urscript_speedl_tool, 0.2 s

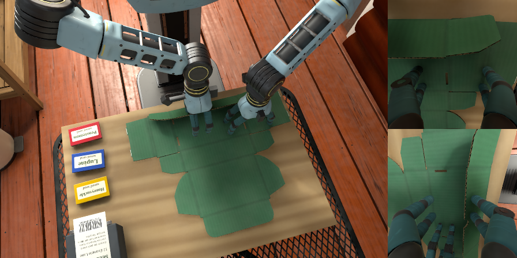R 14 761 361, 3 99 -16, -24 16 96, 66, tips 19 -41 131, 19 42 131, -19 42 131, -19 -40 131. L 164 795 372, 0 100 -1, 97 0 25, 108, tips 19 63 132, 19 -62 132, -19 -60 132, -19 61 132. Base. Camera 1560, 0 92 40, 100 0 0

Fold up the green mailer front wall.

speedl(in_tool([-0.002, 0.023, -0.024, 0.03, -0.02, 0.04]), a=5) # right
rq_move(138) # right
set_thumb([0.000, 0.000, 0.000]) # right
set_index([0.000, -0.005, 0.000]) # right
set_middle([0.000, 0.000, 0.000]) # right
set_ring([0.000, 0.000, 0.000]) # right
speedl(in_tool([0.001, 0.000, -0.002, 0.00, 0.00, 0.00]), a=5) # left
rq_move(42) # left
set_thumb([0.000, 0.005, -0.003]) # left
set_index([0.000, -0.009, -0.002]) # left
set_middle([0.000, -0.010, 0.000]) # left
set_ring([0.000, 0.010, -0.002]) # left
set_base([0.000, 0.000, 0.00])
